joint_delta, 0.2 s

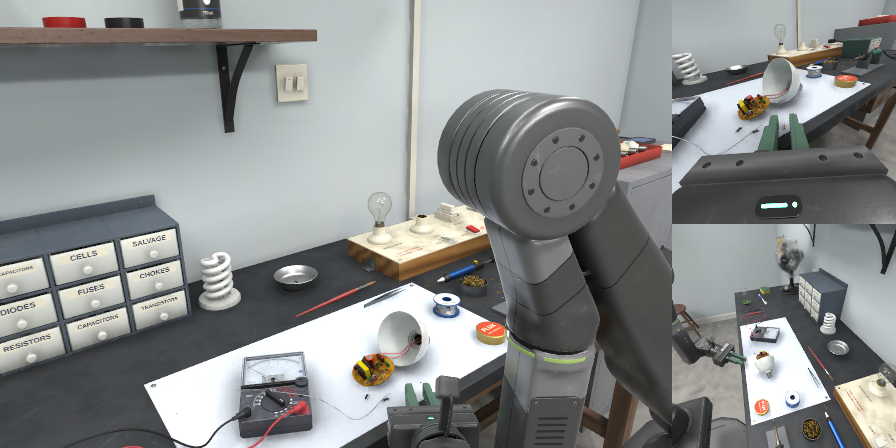R joints 22 50 128 -77 80 -1, 230 -315 22, -56 -81 -17, -82 57 0, 15. Torso joints 290. Camera 663 102 500, -54 -77 -33, -81 58 -3

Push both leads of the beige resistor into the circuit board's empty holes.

R509507499491498507500
